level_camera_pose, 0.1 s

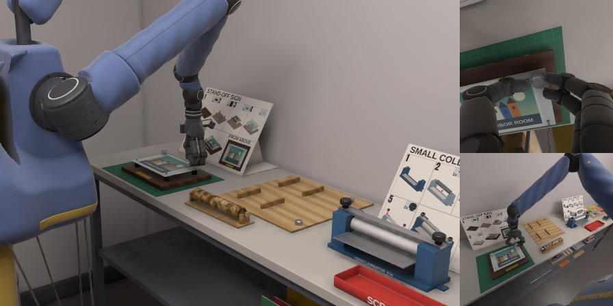R -127 706 2217, 0 100 0, 37 0 -93, 24, tips 0 -24 158, 15 23 160, -15 22 160. Camera 766, 0 29 96, 100 -1 0
R468676804500600500537500407024t500500500i500500500m500500500

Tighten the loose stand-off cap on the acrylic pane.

R468676804500600500575500434024t500499500i500501500
